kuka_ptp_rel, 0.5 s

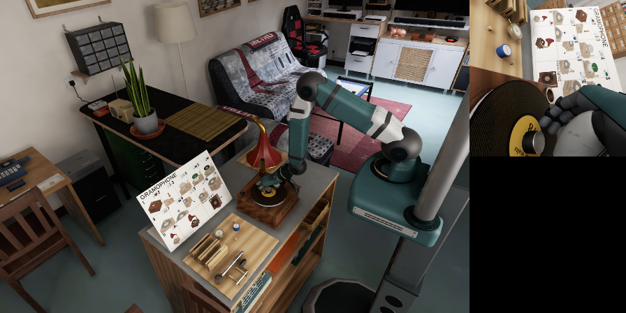R joints -7 58 124 -46 -38, 528 45 147, 26 -34 -90, 81 59 1, 43, tips 15 18 124, 24 75 125, 6 76 125. Torso joints 925. Base. Camera -8 891 1107, 52 -60 -60, -79 -61 -7

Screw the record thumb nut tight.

PTP_REL {A1 -1.05, A2 4.51, A3 0.74, A4 -11.29, A5 -12.36}
GRIP(27.9)
SET_thumb({thumb_x 0.4, thumb_y 8.0, thumb_z 0.1})
SET_index({index_x 0.0, index_y -7.2, index_z 0.1})
SET_middle({middle_x -0.3, middle_y -8.4, middle_z -0.1})
